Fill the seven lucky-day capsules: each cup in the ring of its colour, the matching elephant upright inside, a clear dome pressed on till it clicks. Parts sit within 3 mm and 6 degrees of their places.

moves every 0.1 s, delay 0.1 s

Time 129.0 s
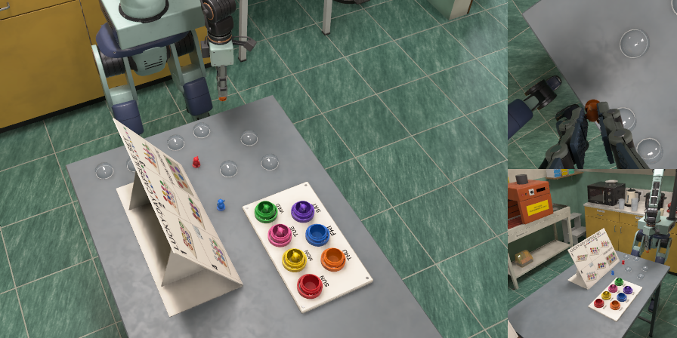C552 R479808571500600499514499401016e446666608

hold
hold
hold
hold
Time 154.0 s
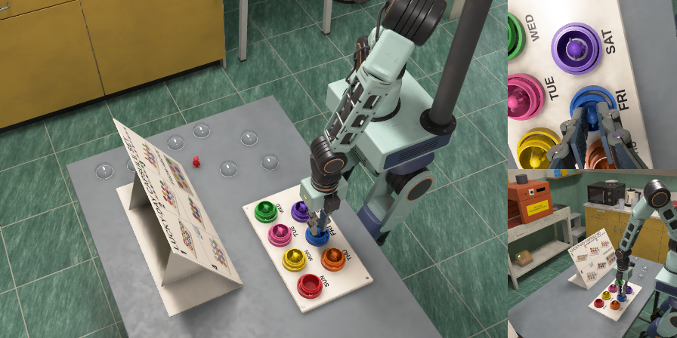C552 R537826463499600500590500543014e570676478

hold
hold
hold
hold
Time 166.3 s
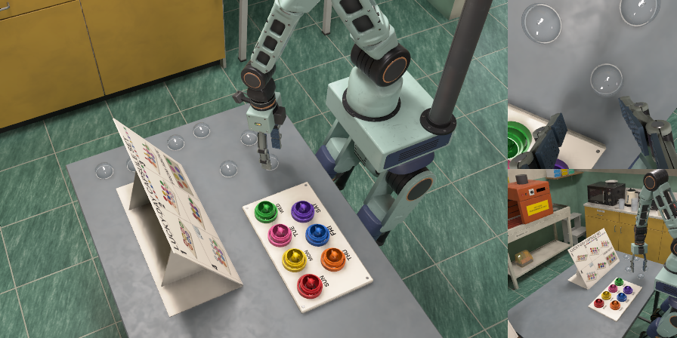C552 R508820523512599495535501594068e532670512

R497502513e495502500
hold
hold
hold
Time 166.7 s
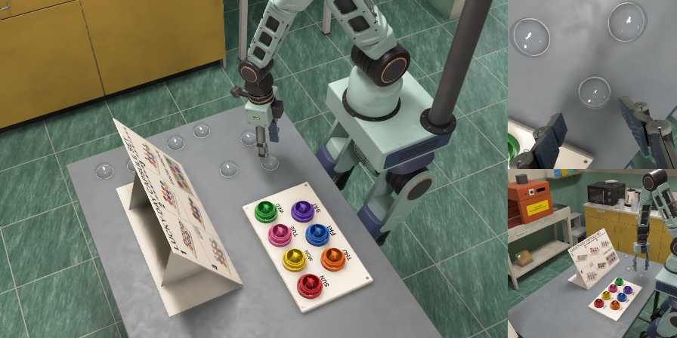C552 R507820525512599495534500594068e531671512

R499513503
R499525505
R498526504
R500521502
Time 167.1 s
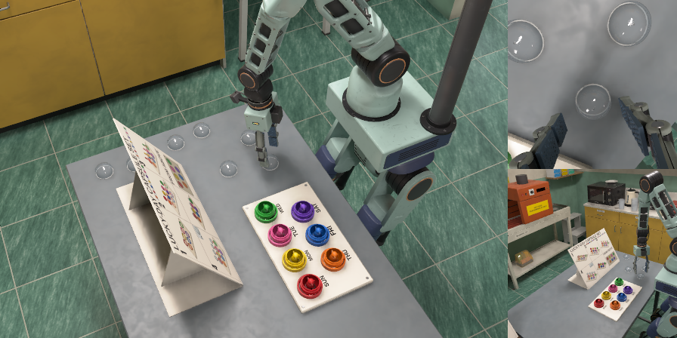C552 R507829527512599496534500594068e522676514

R501515500
R500508500
R500503500
R500501500
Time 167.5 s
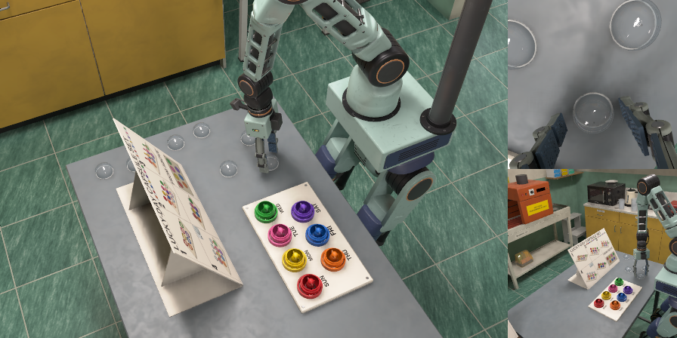C552 R507833527512599496534500594068e517679516

hold
R500500500500500500467
hold
hold
hold
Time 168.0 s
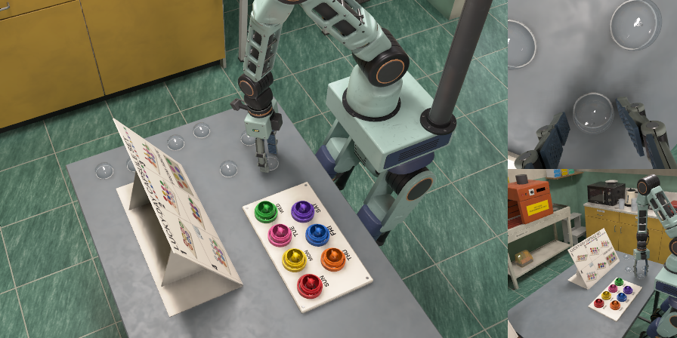C552 R507833527512599496534500594050e517679516

hold
hold
hold
hold
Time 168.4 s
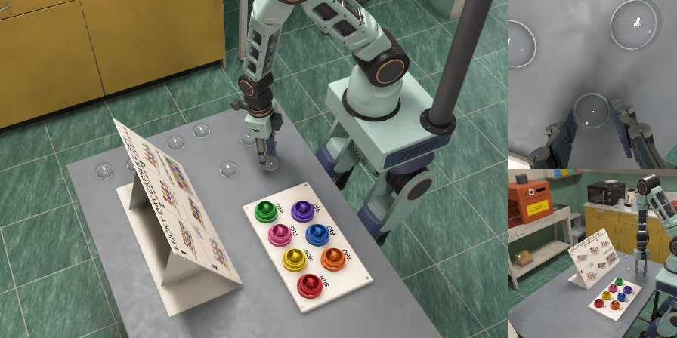C552 R507833527512599496534500594043e517679516

R500489500
R500478498
R503469491500498500500
R506467482500496499500
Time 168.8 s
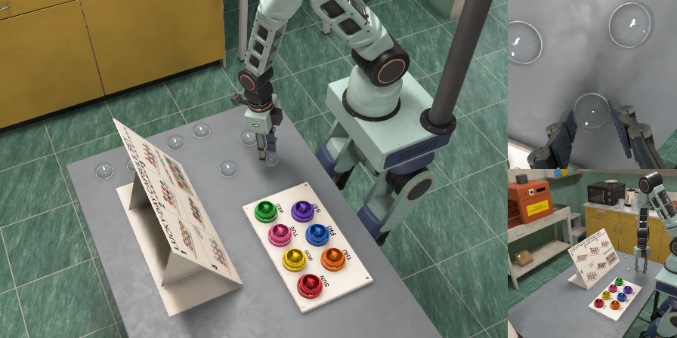C552 R507825525511599495533501594043e527673513

R510475469501494499500
R513485459501493500500
R515489454500492500500
R518491455499492499500
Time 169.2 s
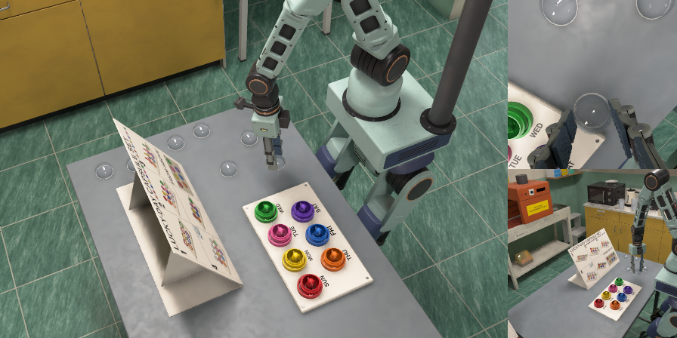C552 R513816509512599498523499597043e542667506

R521494456499492499500
R522497458499492500500
R523499462499494500500
R521500466499495500500
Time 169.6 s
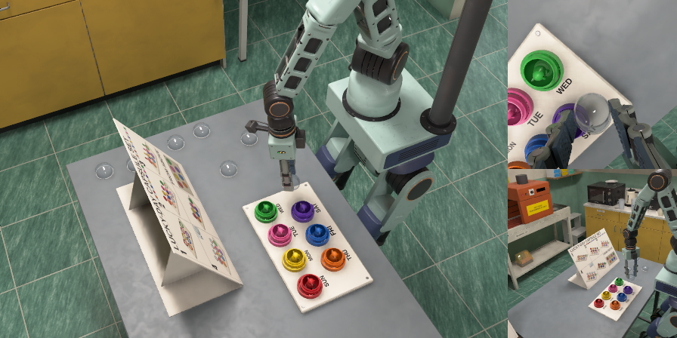C552 R523815488512599499511500599043e551666501

R516500473
R512499480499498499500
R507499490
hold
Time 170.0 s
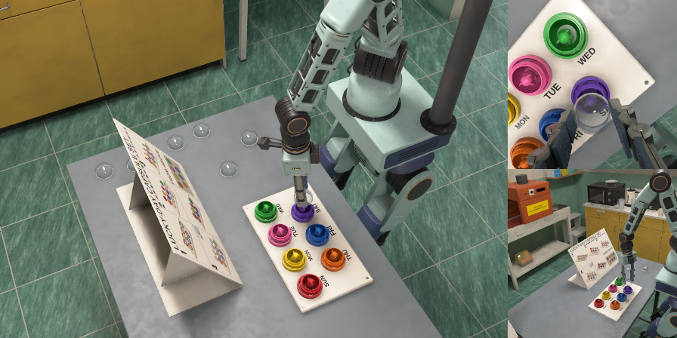C552 R528814481513599499508500600043e554666499

hold
hold
R500509501
R500518501
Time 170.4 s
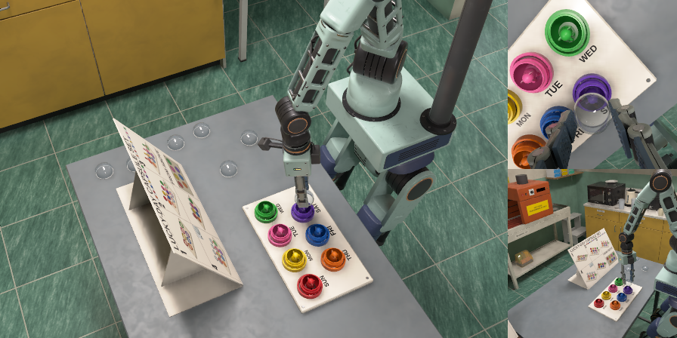C552 R528816481513599498508501600043e553667498

R499519500
R499515500
R500511500e494507490
R500508500e497505493
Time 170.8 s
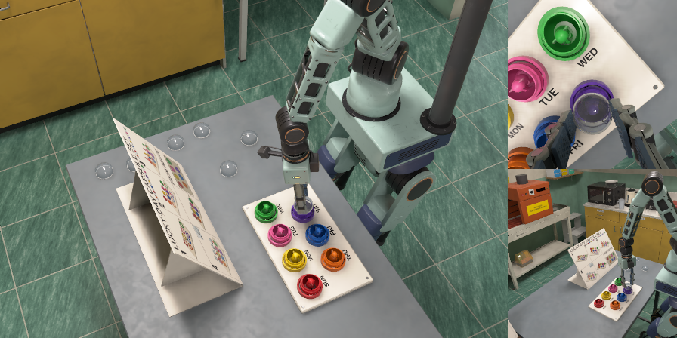C552 R527823481513599499508500600045e547671493

R501508500e494505495
R501508501e492505496
R501508501e492505497
R501510501e491506496
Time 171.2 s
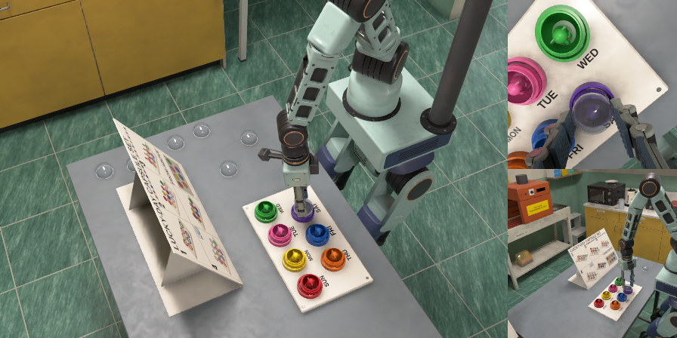C552 R528825481513599498508501600046e545672491

R501510501e492506496
Re493506496
hold
hold
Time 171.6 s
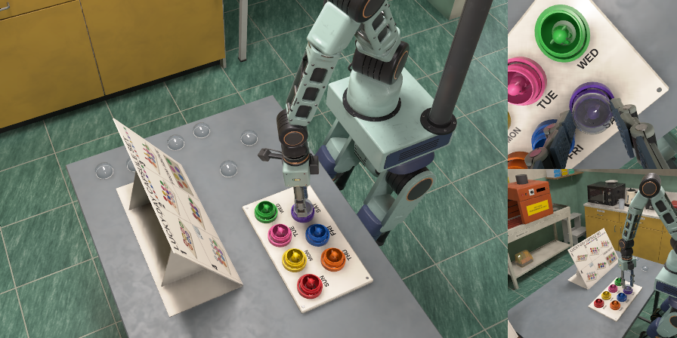C552 R528825481513599498508501600047e545672492

R502512502
R502514502
hold
hold
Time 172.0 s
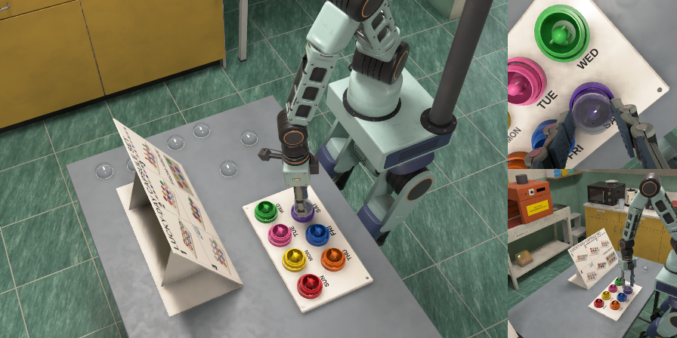C552 R528825481513599497509502600047e545672492

R501507501
R500501500502500500513
R500500500
R500500500
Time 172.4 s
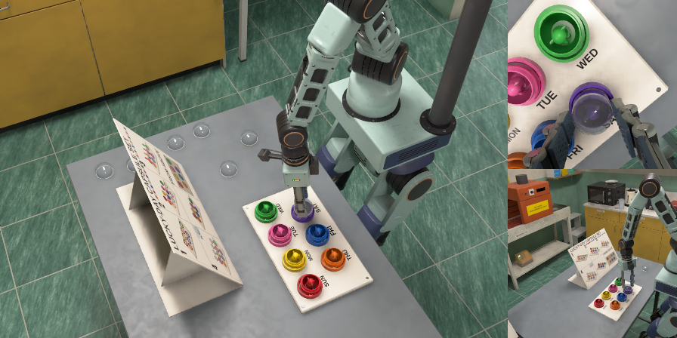C552 R528825481513599499509500600059e546673491

hold
R500497499
R500489499
R498480502
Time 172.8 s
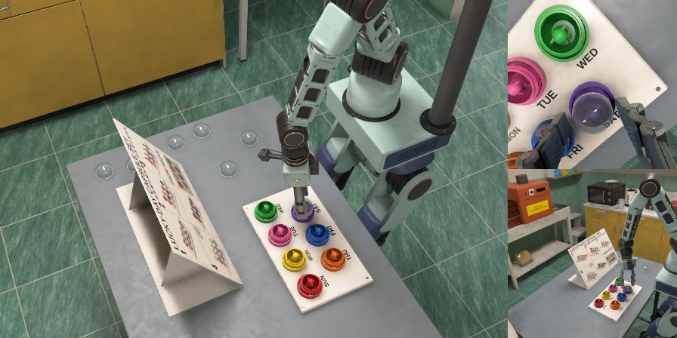C552 R528823481513599499509500600060e548671492

R490475509500500501500
R479477516500500502508
R470487523500500502500
R464497528500500502500
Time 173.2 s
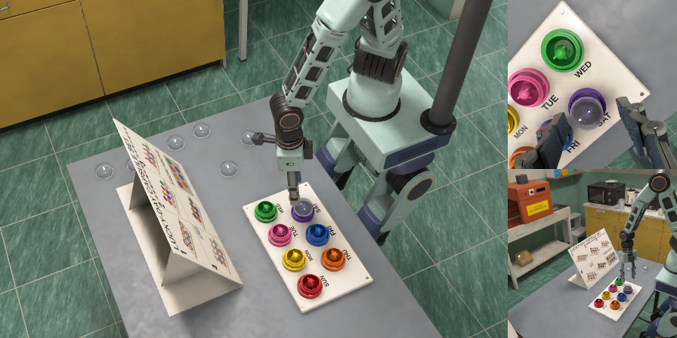C552 R517813489510599498509501600068e552666501

R462502530501500503500
R462503531501500504500
R462503530501500504500
R461504530501500504500
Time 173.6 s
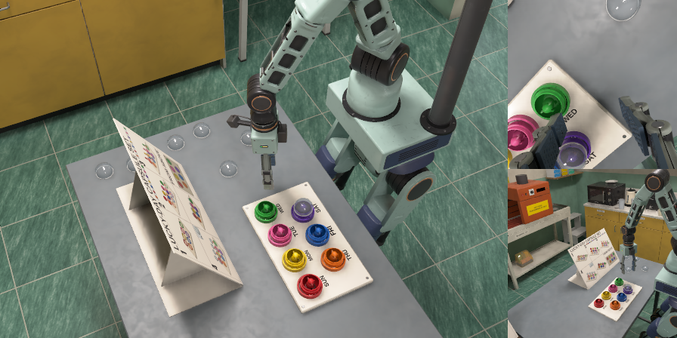C552 R503814502506600499509500600068e542668503

R462508529501500504500
R463511528500500503500
R465511526500500503500
R470510523
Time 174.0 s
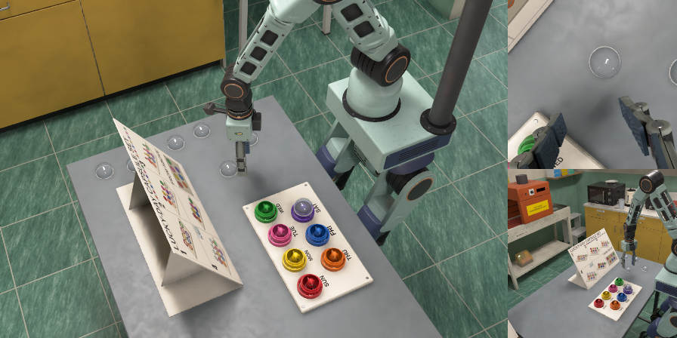C552 R486818514502600499509501600068e530673506

R477507518501500502500
R483505513
R491502507500500502500
hold
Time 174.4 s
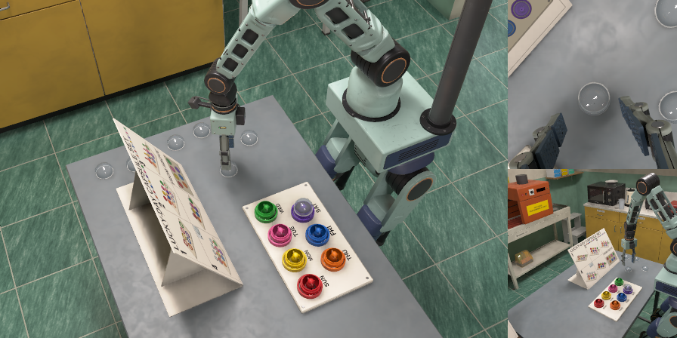C552 R478820521500600500508500600068e524676509

hold
hold
R500513500
R501524501
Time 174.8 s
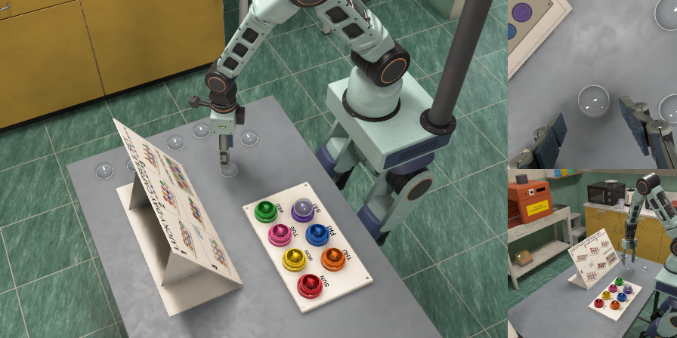C552 R479824521500600500509500600068e523677509

R501526501
R500521500
R500514500500500500500
R500508500
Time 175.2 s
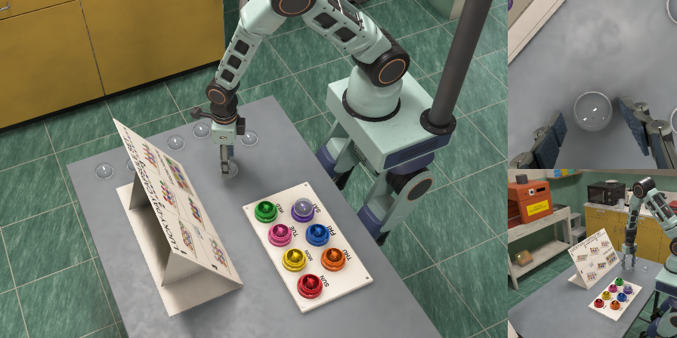C552 R479832521500600500509500600068e515683509

hold
R500501500
hold
R500500500500500500467
hold
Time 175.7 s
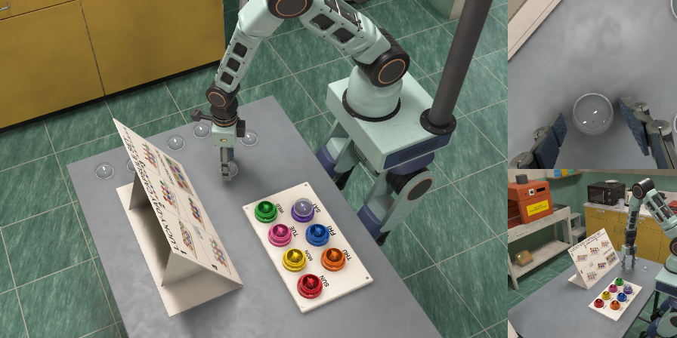C552 R479833521500600500509500600067e515684510

hold
hold
hold
hold
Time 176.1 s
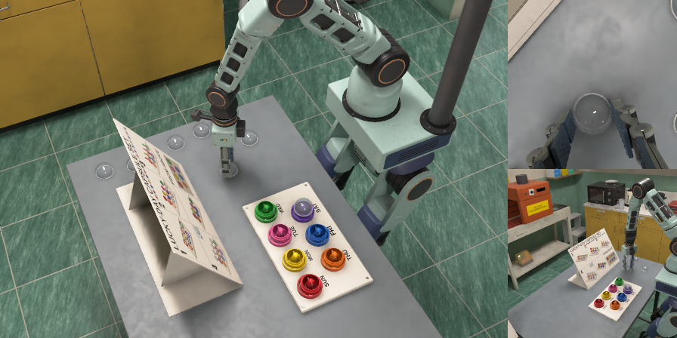C552 R479833521500600500509500600043e515684510

hold
hold
R500490500e508494495
R501479499500500500490
R505470492
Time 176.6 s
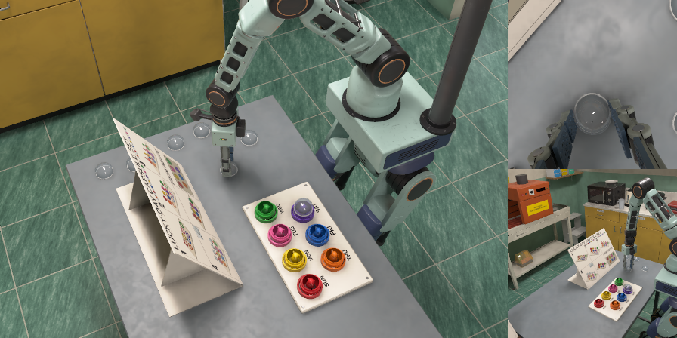C552 R479828521499600500509500600043e518681508

R510468485
R517473474
R523482466
R525485462
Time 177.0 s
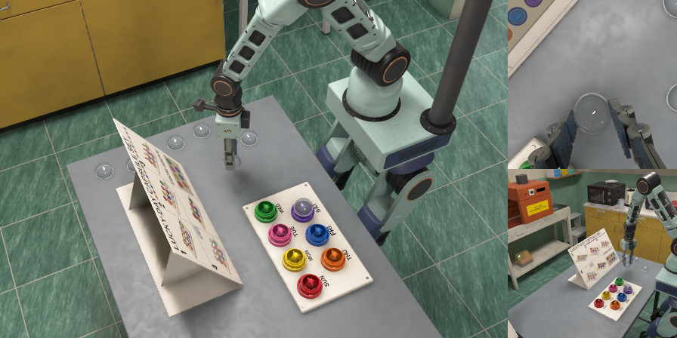C552 R484817512499600500509500600042e533673504

R525485462
R525487462
R525491461
R523498464
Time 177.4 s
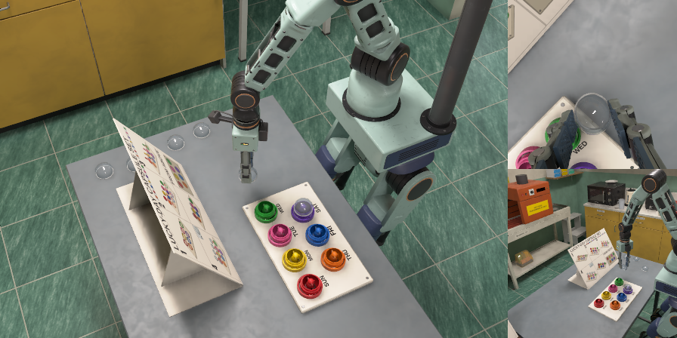C552 R497811493499600500509500600042e546669499

R521504468
R516507476
R511508483
R505505491
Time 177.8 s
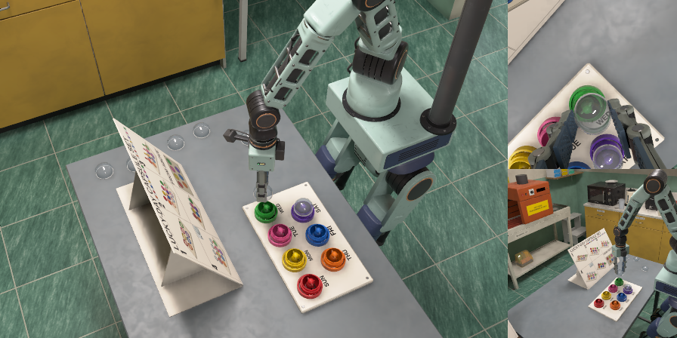C552 R503813482500600500509500600042e549670494

hold
hold
hold
hold
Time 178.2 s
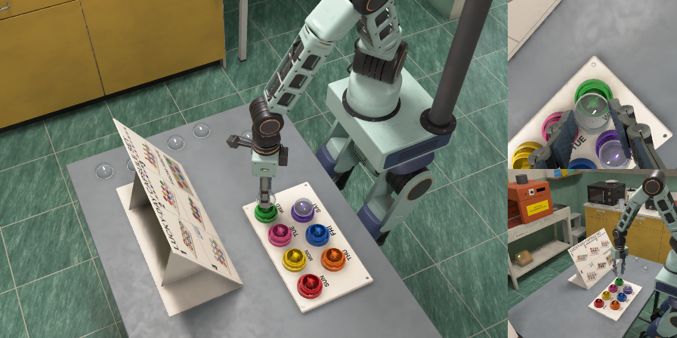C552 R504814481500600499509501600042e549670494

R500510501
R500519502
R499520502
R500515501
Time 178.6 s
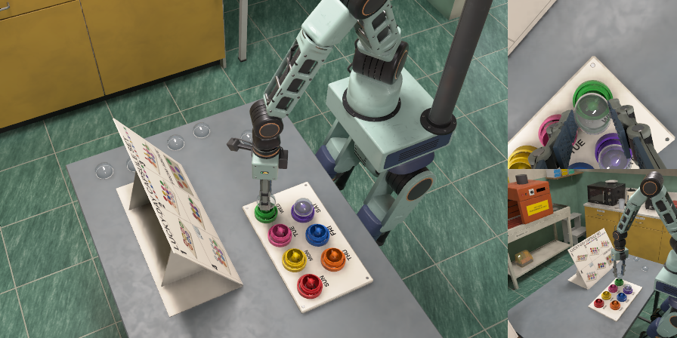C552 R504819481500600500509500600042e544673491

R500511500
R500508500
R501509500
R502510501
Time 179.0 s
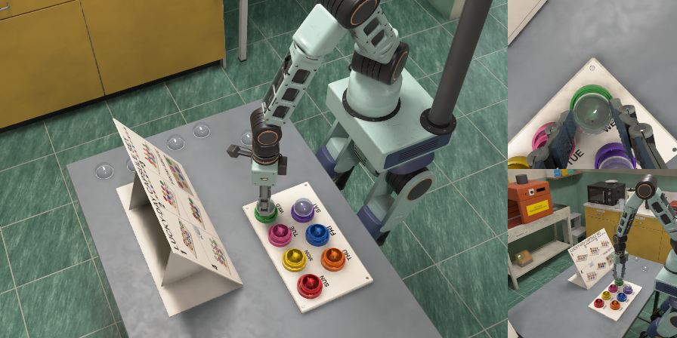C552 R504824481500600500509500600045e541675490

R502511501
R502513502
hold
hold
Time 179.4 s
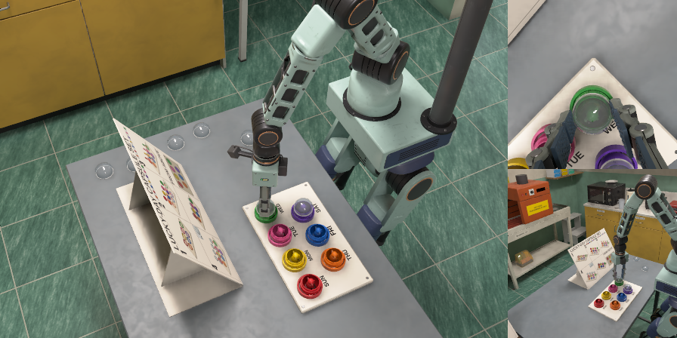C552 R504824481499600499509501600046e540675490

R503515502
R503516502
hold
R503516502
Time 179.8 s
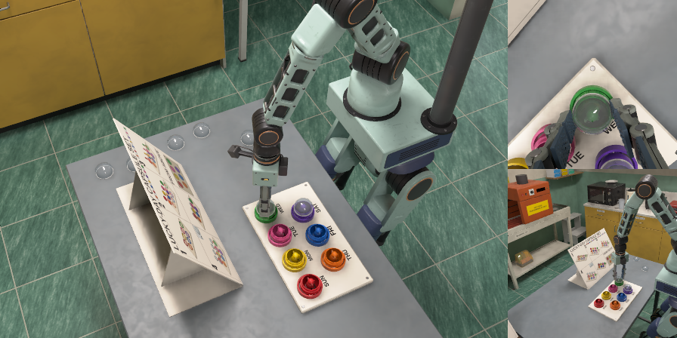C552 R504825481499600498509502600046e540675491

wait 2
R501508501
R500501500502500499514e505502492
R500500500
R500500500
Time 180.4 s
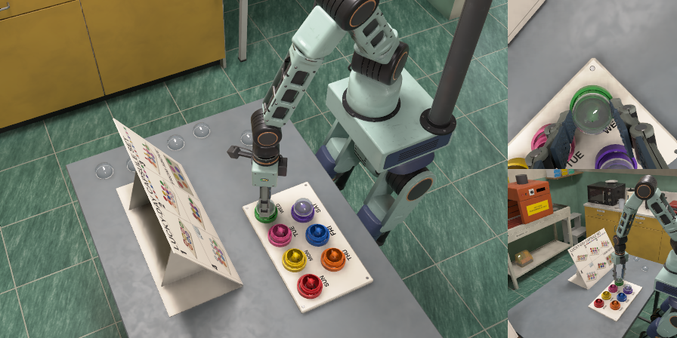C552 R504824481500600500509500600057e542675489

hold
R500497500
R500488500
R500479503
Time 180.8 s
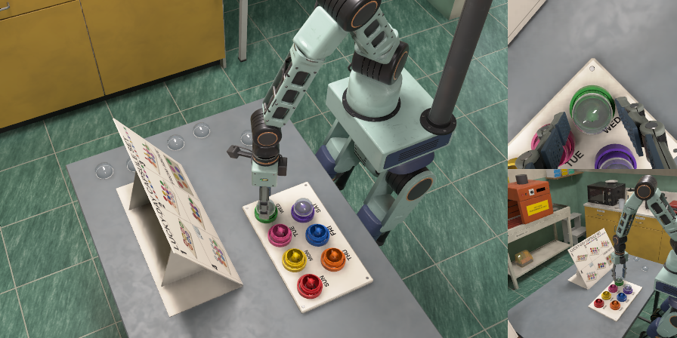C552 R504822481500600500509500600060e544674490

R497476517
R494479532500500500508
R492490543
R491502548
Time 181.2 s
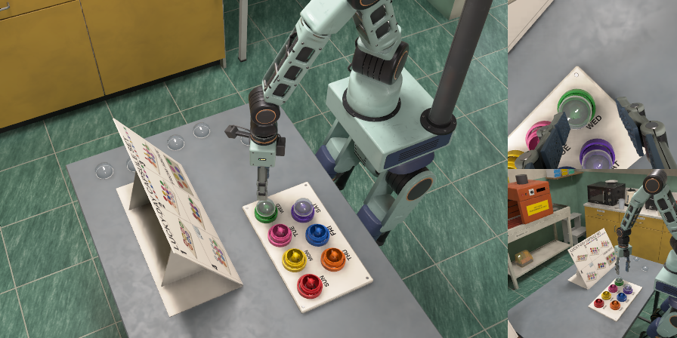C552 R501814497499600499509501600068e546668500

R491506550
R491506550
R492505551
R492505551
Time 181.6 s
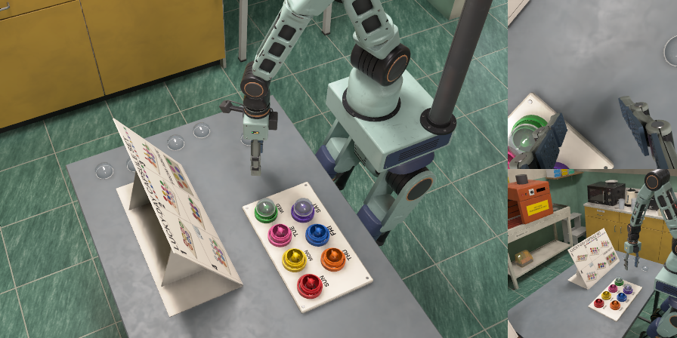C552 R498816516500600499509501600068e538668510

R492505551
R492506549
R492507546e481507520
R492507542e482508518
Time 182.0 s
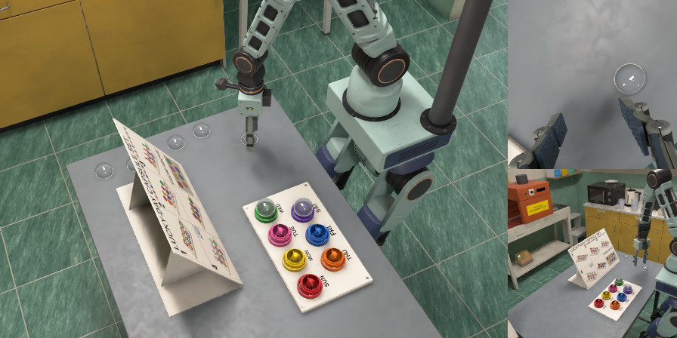C552 R494819541500600500509500600068e530670521

R494506533500500500500e486507516
R496504524
R498502513
R499501504
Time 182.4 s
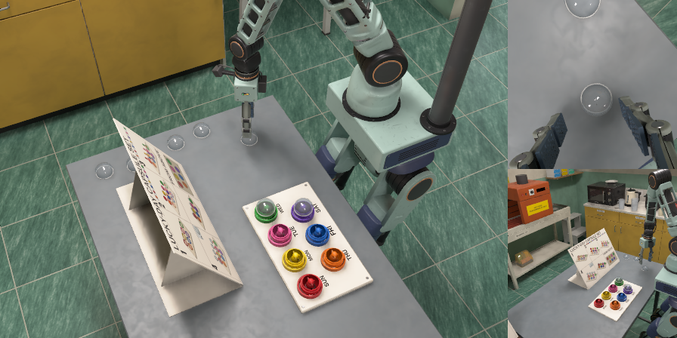C552 R493820550500600499509501600068e525672527

hold
hold
R501513500
R501524501
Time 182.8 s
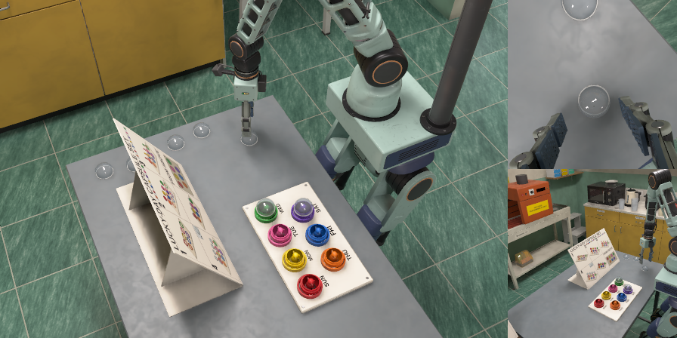C552 R493823550500600500509500600068e523673527

R500526501
R500521500
R501514499
R501508499
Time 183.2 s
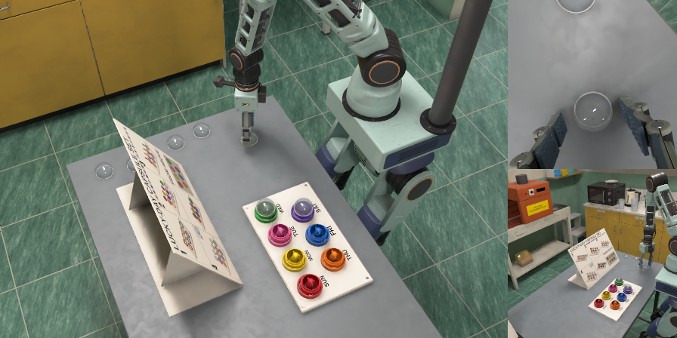C552 R493832550500600500509500600068e515679532

R500503500
hold
R500500500
R500500500500500500467
hold
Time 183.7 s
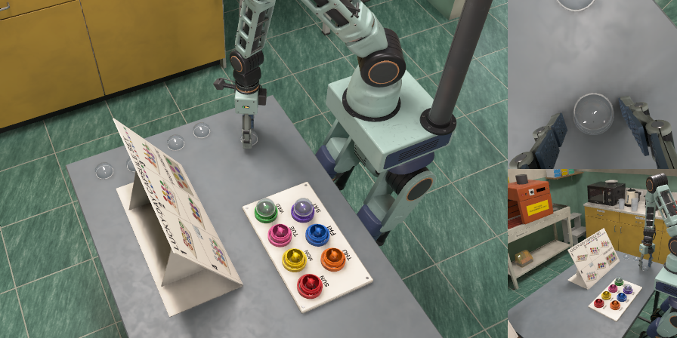C552 R493833550500600500509500600068e515680533

hold
hold
hold
hold
